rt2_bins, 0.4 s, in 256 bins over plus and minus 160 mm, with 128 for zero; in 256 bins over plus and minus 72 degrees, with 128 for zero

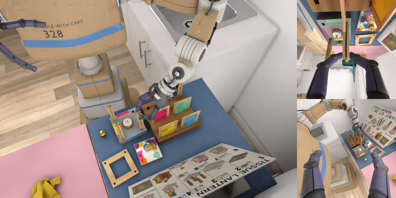R 273 -68 429, 8 82 -56, 94 -25 -23, 126, tips 0 -74 146, 0 74 147. L 430 194 161, 11 -65 -75, 98 20 -3, 10, tips 0 12 144, 0 -14 146. Base. Camera 800 174 872, -51 8 -85, 22 98 -4

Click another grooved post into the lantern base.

0 128 128 128 128 128 128 0 128 128 128 128 128 128 127 127 124 127 128 128 254 128 128 128 128 128 128 128 128 128
